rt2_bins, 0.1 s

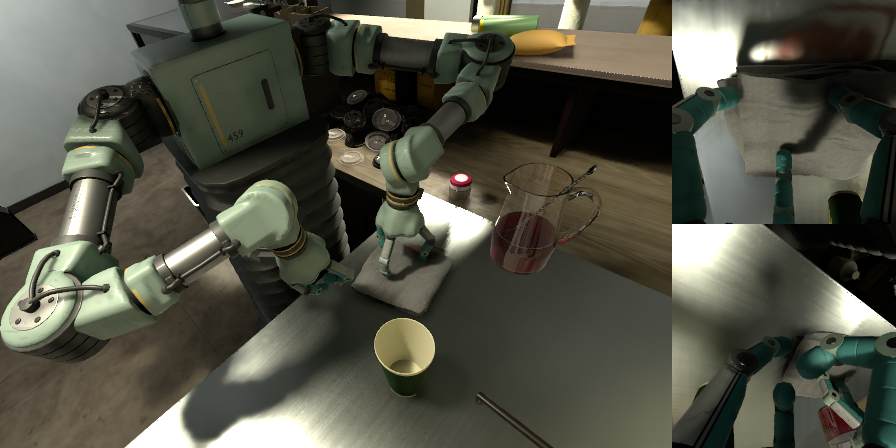R 385 -62 993, -4 23 -97, -17 96 24, 10, tips 0 0 147, 17 10 109, -17 10 108. L 399 116 943, -1 -11 -99, 63 77 -10, 86, tips 0 53 146, 46 -27 146, -40 -23 147. Camera 769 -218 1519, -65 35 -68, 59 79 -15

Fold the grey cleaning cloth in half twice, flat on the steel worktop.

0 128 128 128 128 128 128 237 128 128 128 128 128 128 128 128 128 128 128 128 128 128 128 171 128 120 127 118 133 126 137 134 125
